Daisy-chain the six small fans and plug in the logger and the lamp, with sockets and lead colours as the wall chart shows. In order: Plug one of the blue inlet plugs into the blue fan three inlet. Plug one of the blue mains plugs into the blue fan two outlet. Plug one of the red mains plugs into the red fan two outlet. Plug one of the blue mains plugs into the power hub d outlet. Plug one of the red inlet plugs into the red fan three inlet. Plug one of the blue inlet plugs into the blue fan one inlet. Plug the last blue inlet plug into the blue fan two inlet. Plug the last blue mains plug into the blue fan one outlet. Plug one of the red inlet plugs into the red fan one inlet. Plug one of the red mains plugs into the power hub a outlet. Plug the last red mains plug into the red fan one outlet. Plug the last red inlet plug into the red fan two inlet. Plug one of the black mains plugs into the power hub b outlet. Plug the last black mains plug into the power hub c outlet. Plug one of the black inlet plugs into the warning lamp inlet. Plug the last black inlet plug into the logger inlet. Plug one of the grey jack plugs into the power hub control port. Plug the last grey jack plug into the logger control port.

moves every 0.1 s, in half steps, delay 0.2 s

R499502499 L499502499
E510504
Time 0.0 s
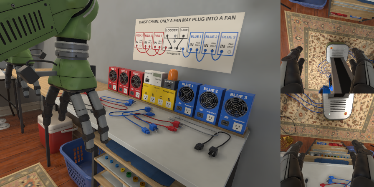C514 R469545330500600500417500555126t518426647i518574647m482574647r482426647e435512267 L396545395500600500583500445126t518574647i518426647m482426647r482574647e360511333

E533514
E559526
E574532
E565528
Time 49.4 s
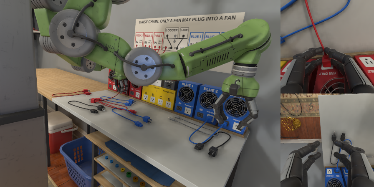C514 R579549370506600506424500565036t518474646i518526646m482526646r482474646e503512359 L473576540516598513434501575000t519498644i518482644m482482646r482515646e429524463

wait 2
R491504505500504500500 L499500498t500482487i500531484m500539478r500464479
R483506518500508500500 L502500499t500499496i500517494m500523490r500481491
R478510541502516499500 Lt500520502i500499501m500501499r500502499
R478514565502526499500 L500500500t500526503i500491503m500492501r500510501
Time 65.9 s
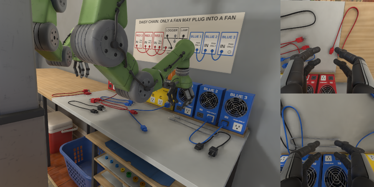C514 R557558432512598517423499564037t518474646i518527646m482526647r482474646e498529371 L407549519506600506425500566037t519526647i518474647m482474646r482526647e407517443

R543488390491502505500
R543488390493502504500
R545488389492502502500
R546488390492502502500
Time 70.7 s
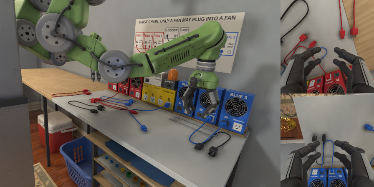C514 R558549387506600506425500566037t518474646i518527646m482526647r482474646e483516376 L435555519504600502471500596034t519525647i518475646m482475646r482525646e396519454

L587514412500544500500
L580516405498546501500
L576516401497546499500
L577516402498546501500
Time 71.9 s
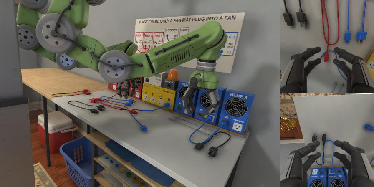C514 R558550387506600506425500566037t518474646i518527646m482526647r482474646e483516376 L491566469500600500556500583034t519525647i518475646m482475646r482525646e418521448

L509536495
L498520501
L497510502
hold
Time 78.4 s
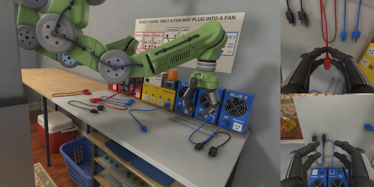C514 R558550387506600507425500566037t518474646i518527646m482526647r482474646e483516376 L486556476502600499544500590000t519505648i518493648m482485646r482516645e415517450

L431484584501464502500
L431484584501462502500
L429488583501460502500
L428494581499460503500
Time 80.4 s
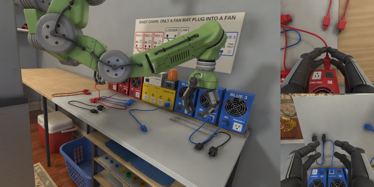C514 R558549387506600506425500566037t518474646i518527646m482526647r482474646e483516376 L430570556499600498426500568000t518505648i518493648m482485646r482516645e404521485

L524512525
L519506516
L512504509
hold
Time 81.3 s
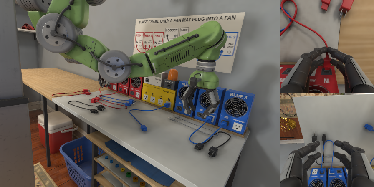C514 R558549387506600506425500566037t518474646i518527646m482526647r482474646e483516376 L435574563499600500425500566000t518505648i518493648m482485646r482516645e407518491

hold
hold
L501500497
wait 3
L504504502
L506504506
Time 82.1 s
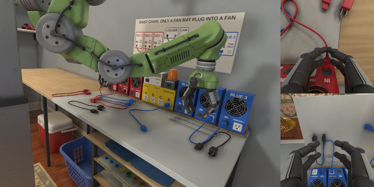C514 R558549387506600506425500566037t518474646i518527646m482526647r482474646e483516376 L436574563499600500425500566000t518505648i518493648m482485646r482516645e407518491

L507504508
L507502508
L506502506
L506500506500500500500
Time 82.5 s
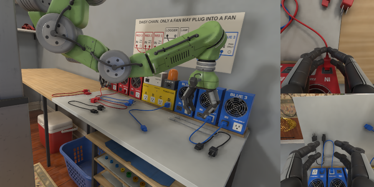C514 R558549387506600506425500566037t518474646i518527646m482526647r482474646e483516376 L437575564499600499425500566000t518505648i518493648m482485646r482516645e409517493

L505502504
L503502505
L504500507
L506500506
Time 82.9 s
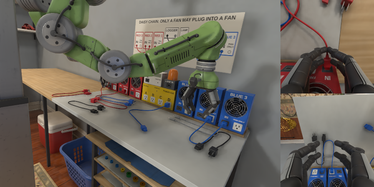C514 R558549387506600506425500566037t518474646i518527646m482526647r482474646e482516376 L438575565499600499425500566000t518505648i518493648m482485646r482516645e409515494

hold
hold
hold
L503500505502500499500
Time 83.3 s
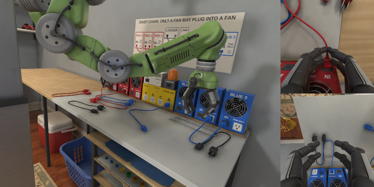C514 R558549387506600506425500566037t518474646i518527646m482526647r482474646e483516376 L439575566499600499424500565000t518505648i518493648m482485646r482516645e410515495

L507502508503500498500
L509500511
L513500513
L515500517
L514502515
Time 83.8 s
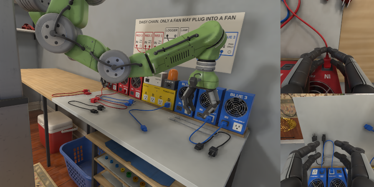C514 R558549387506600507425500566037t518474646i518527646m482526647r482474646e483516376 L439575567500600500424500565000t518505648i518493648m482485646r482516645e410514496

Lm500539476
L510500513
hold
hold
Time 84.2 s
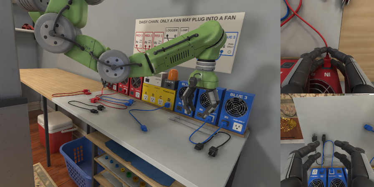C514 R557549387506600507425500566037t518474646i518527646m482526647r482474646e483516376 L440575567500600500424500565000t518505648i518493648m482485645r482516645e411513497

L505500504
L499500498
L498502497
L497502495
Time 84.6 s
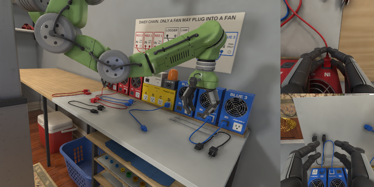C514 R558549387506600506425500566037t518474646i518527646m482526647r482474646e483516376 L440575567500600500424500565000t518505648i518493648m482485646r482516645e410514496

hold
hold
hold
hold
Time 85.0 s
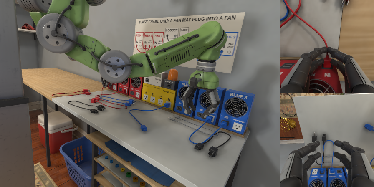C514 R558549387506600506425500566037t518474646i518527646m482526647r482474646e483516376 L440575567500600501424499566000t518505648i518493648m482485646r482516645e410515495

Lt500472482i500538472m500536479r500465480
L501502497t500490492i500518487m500519491r500481491
Lt500512498i500492497m500498499r500501499
Lt500519499i500482499m500490501r500509501
L500502500t500521500i500480500m500489501r500509501
Lt500513501i500485502m500490502r500509502
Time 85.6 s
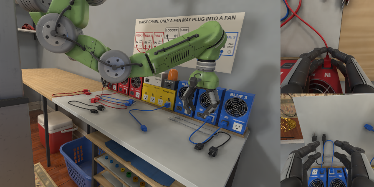C514 R558549387506600506425500566037t518474646i518527646m482526647r482474646e482516376 L440575567500600501424500565003t518510645i518491645m482484645r482518645e410515495

Lt500503501i500495501m500496501r500503501
hold
Lt500498500i500501500m500501500
L499498498r500499500
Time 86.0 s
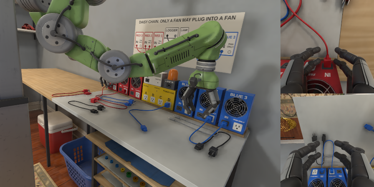C514 R558549387506600506425500566037t518474646i518527646m482526647r482474646e482516376 L440575567500600501424500565036t518526647i518474647m482474647r482526647e410514495

L494490494
L488478488
L478460478
L464446471
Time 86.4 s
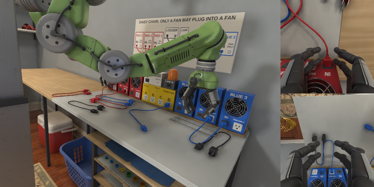C514 R558549387506600506425500566037t518474646i518527646m482526647r482474646e482516376 L439573566500600501424500565034t518525647i518475647m482474647r482525647e409515494

L443444460501500497500
L422450452
L409460445501500497500
L402468447502500499500
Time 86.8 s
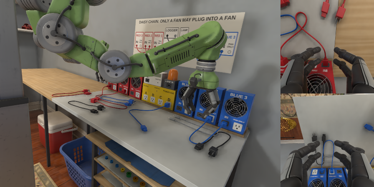C514 R558549387506600506425500566037t518474646i518527646m482526647r482474646e482516376 L428561559502600502424500565034t518525647i518475647m482475647r482525647e403519486

L400474446502500499500
L401476448502500499500
L402478447501500497500
L402478447502500499500
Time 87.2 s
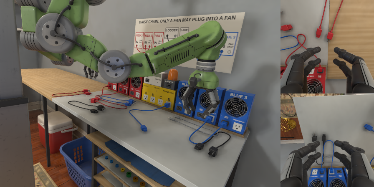C514 R558549387506600506425500566037t518474646i518527646m482526647r482474646e483516376 L409555548504600505424499565034t518525647i518475647m482475647r482525647e393521474

L410480452502500499500
L423482458
L445490470
L465496481
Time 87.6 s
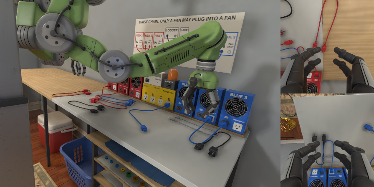C514 R558549387506600506425500566037t518474646i518527646m482526647r482474646e483516376 L391550538506600508424500565034t518525647i518475647m482475647r482525647e387520463

L483500491
hold
hold
hold
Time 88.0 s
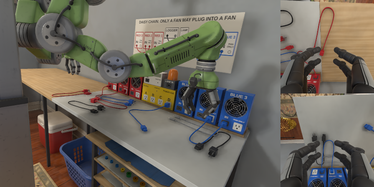C514 R558549387506600506425500566037t518474646i518527646m482526647r482474646e483516376 L387549536505600507424500565034t518525647i518475647m482475647r482525647e386518461

hold
B499493500
B498481500
B496466500
B494454500
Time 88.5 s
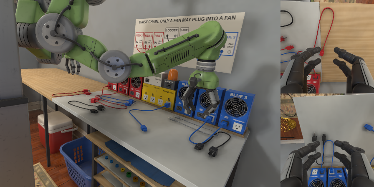C514 R558549387506600506425501566037t518474646i518527646m482526647r482474646e485516374 L387549535506600506424500565034t518525647i518475647m482475647r482525647e388518459

B493445500
B493442500
B493442500
B493447500
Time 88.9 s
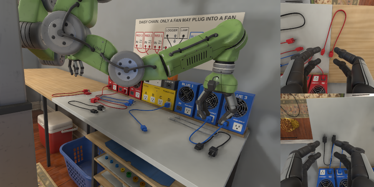C514 R572550371506600506425500566037t518474646i518527646m482526647r482474646e499516358 L401548520505600507424500565034t518525647i518475647m482475647r482525647e402518443

B494455501
B496467501
B498480500
L493506504
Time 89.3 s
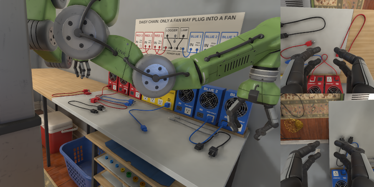C514 R587550356505600507425500566037t518474646i518527646m482526647r482474646e512516344 L415548504505600507424499565034t518525647i518475647m482475647r482525647e415518429

hold
hold
hold
hold
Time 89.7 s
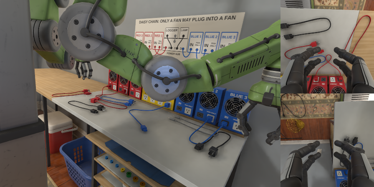C514 R588549354506600506425500566037t518474646i518527646m482526647r482474646e513516343 L416549502505600507424500565034t518525647i518475647m482475647r482525647e416518428

hold
hold
hold
hold
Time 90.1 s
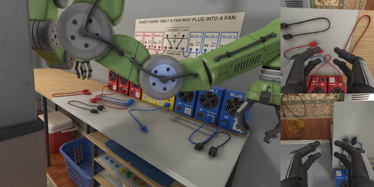C514 R588549354506600506425500566037t518474646i518527646m482526647r482474646e513516343 L416549502505600507424500565034t518525647i518475647m482475647r482525647e416518428

hold
R491502505500494500500t500501500i500498500m500497500r500502500
R486506508500484500500t500505499i500493499m500492498r500507499
R479508520500468500500t500501500i500498500m500498500r500502500e480484502 Le501496502
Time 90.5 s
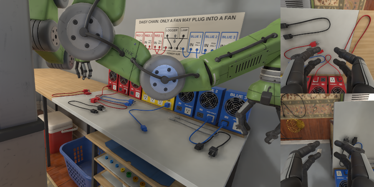C514 R588549354506600506425500566037t518474646i518527646m482526647r482474646e513516343 L416549502505600506424500565034t518525647i518475647m482475647r482525647e416518428

R475510532500452500500m500501500r500499500e479480503 Le499498503
R477514544500436500500i500502501m500504501
R484516551500424500500
R487512552500420500500i500501500
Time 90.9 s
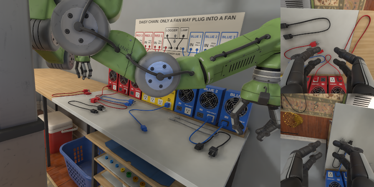C514 R584551359504600507410500544032t518475646i518524646m482523646r482476646e509514344 L416548502505600507424500565034t518525647i518475647m482475647r482525647e416519428

R483512553500420500500
R477512551500420500500
R472512550500420500500e497498511
R468510552500420500500e498504513
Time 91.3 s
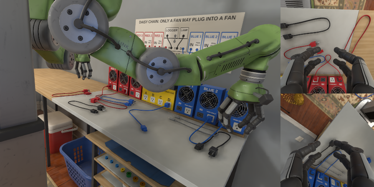C514 R580553370499600508401500488034t518475646i518525647m482525647r482475646e509511346 L416549502505600507424500565034t518525647i518475647m482475647r482525647e416519428

R466512553500418500500
R463510555501418502500e496494512
R460512554501418502500e493496511
R458510554502420499500e490496511
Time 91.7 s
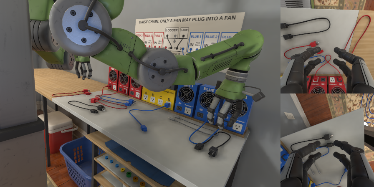C514 R574555381495600505424500435034t518475646i518525646m482525647r482475646e508512348 L416549502505600507424500565034t518525647i518475647m482475647r482525647e416519428

R455510553502420499500e490496511
R450510553500420500500e490496511
R448512553500420500500e490498511
R444510550501420502500e487498510
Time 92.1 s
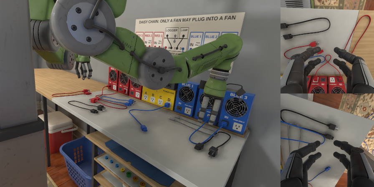C514 R565557393493600502471500404034t518475646i518525646m482525647r482475646e506512351 L416549502505600507424500565034t518525647i518475647m482475647r482525647e416519428

R439512551501418502500
R436510548501418502500
R432512546501420502500e484496505
R430510542503420501500e483500503
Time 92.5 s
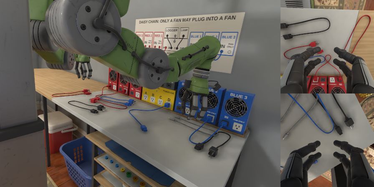C514 R553559404493600497529499404034t518475646i518525646m482525647r482475646e503512352 L416549502505600507424500565034t518525647i518475647m482475647r482525647e416519428

R429512541503420501500e482500501
R425510538503420501500e483500503
R423512535500420500500e485500502
R421514531500420500500
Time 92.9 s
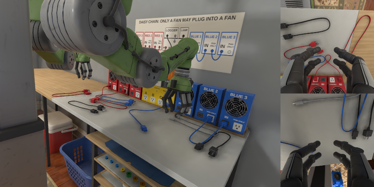C514 R539560413496600494577500436034t518475646i518525646m482525647r482475646e499513353 L416549502505600506424500565034t518525647i518475647m482475647r482525647e416519428

R419514532501420502500
R417520529501420502500
R420528527501422502500
R433542521501434502500
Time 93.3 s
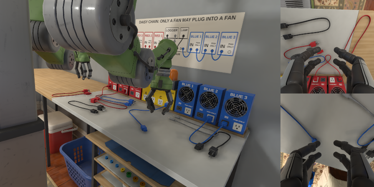C514 R522563420500600492599499488034t518475646i518525646m482525647r482475646e496513353 L416549502505600506424500565034t518525647i518475647m482475647r482525647e416519428

R454548516501450502500
R476544507501472502500
R494534501
R501520497
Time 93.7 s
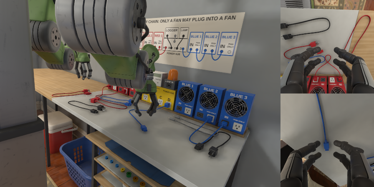C514 R510571424503600493595500531034t518475646i518525646m482525647r482475646e494516353 L416549502505600507424500565034t518525647i518475647m482475647r482525647e416519428

R501510497503500501500
hold
hold
R501502497
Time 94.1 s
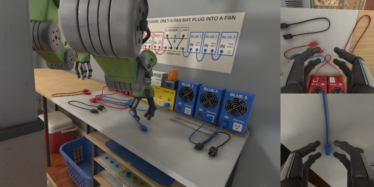C514 R510574424503600493594500533034t518475646i518525646m482525647r482475646e494517352 L416549503505600506424500565034t518525647i518475647m482475647r482525647e416519428

hold
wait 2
R500510493
R503520489
R503534489
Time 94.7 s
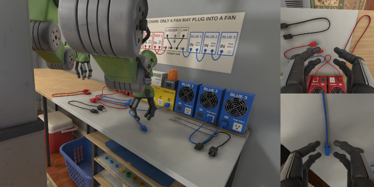C514 R510575424503600494594500533034t518475646i518525646m482525647r482475646e494517352 L416549503505600506424500565034t518525647i518475647m482475647r482525647e416519428

R503542493500500500500
R501538495
R501528497
R499516498
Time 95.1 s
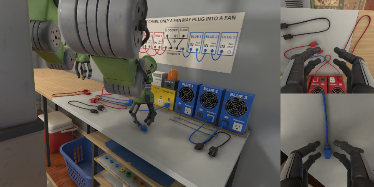C514 R510582422502600493594500533034t518475646i518525646m482525647r482475646e494520351 L416549502505600506424500565034t518525647i518475647m482475647r482525647e416519428

R499510498
hold
hold
hold
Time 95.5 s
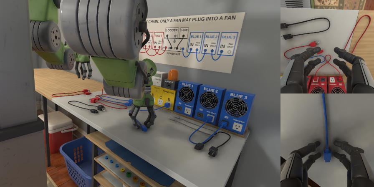C514 R510584423502600494594500533034t518475646i518525646m482525647r482475646e494521351 L416549502505600507424500565034t518525647i518475647m482475647r482525647e416519428

R501504497t500502500i500498500m500497499r500502500
Rt500504500i500496500m500495500r500504500
Rm500495500
Rt500504500i500496500m500496500r500504500
Rt500504500i500496500m500495500r500504500
Rt500504500i500496500m500495500r500504500
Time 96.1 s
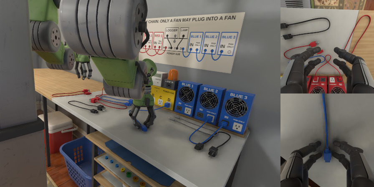C514 R510584423502600494594500533028t518478646i518522646m482521647r482478646e494521351 L416549503505600506424500565034t518525647i518475647m482475647r482525647e416519428

Rt500504500i500496500m500495500r500504500
Rt500504500i500496500m500495500r500504500
Rt500504500i500496500m500500499r500499500
Rt500504501i500496501r500499500
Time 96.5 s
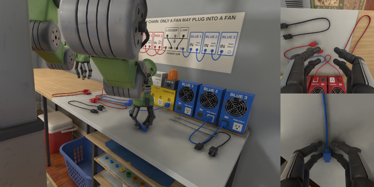C514 R510584423502600494594500533019t518482646i518518646m482517647r482481647e494521351 L416549502505600506424500565034t518525647i518475647m482475647r482525647e416519428

Rt500504500i500496500m500500499
Rt500504500i500496500
Rt500505500i500495500m500501500
Rt500505500i500495500
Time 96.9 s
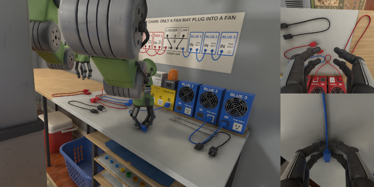C514 R510584423502600494594500533010t518487647i518513647m482517646r482480647e494521351 L416549502505600507424500565034t518525647i518475647m482475647r482525647e416519428

Rt500505500i500495500
Rt500505500i500495500
Rt500506500i500495500
Rt500506499i500494499
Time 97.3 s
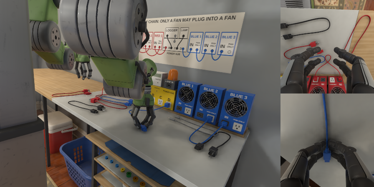C514 R510583423502600494594500533002t518491647i518509647m482518646r482480647e494521351 L416549502505600506424500565034t518525647i518475647m482475647r482525647e416519428

Rt500504498i500496498m500499500r500503499
Rt500515493i500480490m500482494r500519493
Rt500525485i500466478m500468484r500533483
Rt500532479i500457468m500459475r500541475
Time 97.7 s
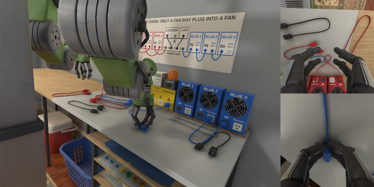C514 R510583423502600494594500533002t518492648i518509648m482518646r482481646e494521351 L416549502505600507424500565034t518525647i518475647m482475647r482525647e416519428

Ri500458469
R502496496m500461476
R502484496498502501500r500538477
R502466499500510500500
